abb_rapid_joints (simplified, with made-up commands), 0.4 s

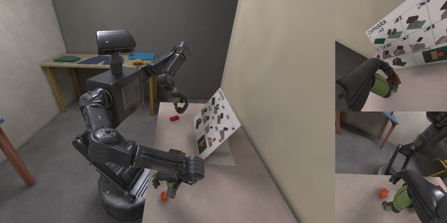R joints 95 43 -111 66 121 -106 -144, 454 -329 55, -1 -2 -100, -97 24 0, 62, tips 15 8 124, 23 86 125, 6 86 125, -10 40 66, -21 39 60. L joints 126 24 -110 130 92 -97 145, 363 120 178, 0 0 -100, -69 -72 0, 26, tips 15 -24 124, 24 -66 125, 6 -65 125, -10 -42 56, -22 -42 51. Torso joints 312. Base. Camera 607 -697 680, -32 79 -52, 92 39 2
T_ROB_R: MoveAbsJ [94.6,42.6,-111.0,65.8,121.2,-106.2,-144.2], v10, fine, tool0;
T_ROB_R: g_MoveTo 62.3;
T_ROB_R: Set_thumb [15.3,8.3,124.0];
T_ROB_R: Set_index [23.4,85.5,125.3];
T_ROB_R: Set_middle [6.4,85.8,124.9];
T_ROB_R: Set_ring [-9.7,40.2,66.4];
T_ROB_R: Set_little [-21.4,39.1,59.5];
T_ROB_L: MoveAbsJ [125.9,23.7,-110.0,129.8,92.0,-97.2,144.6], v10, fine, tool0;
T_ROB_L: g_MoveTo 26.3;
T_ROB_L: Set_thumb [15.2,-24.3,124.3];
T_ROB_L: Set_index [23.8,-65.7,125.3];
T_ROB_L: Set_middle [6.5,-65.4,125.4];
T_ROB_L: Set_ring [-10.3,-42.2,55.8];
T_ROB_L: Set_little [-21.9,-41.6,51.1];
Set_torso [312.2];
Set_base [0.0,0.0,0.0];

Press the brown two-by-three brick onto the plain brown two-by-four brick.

T_ROB_R: Set_thumb [15.5,8.0,124.0];
T_ROB_R: Set_index [23.4,85.8,125.3];
T_ROB_R: Set_middle [6.4,85.6,124.9];
T_ROB_R: Set_ring [-9.8,40.5,66.0];
T_ROB_R: Set_little [-21.5,39.1,59.5];
T_ROB_L: MoveAbsJ [121.7,10.9,-105.5,118.1,88.1,-94.7,136.0], v300, fine, tool0;
T_ROB_L: g_MoveTo 11.3;
T_ROB_L: Set_thumb [17.1,-44.0,118.2];
T_ROB_L: Set_index [22.4,-56.5,122.4];
T_ROB_L: Set_middle [5.5,-54.2,121.3];
T_ROB_L: Set_ring [-10.6,-42.5,55.5];
T_ROB_L: Set_little [-21.5,-41.6,51.0];
Set_base [0.2,0.0,0.0];
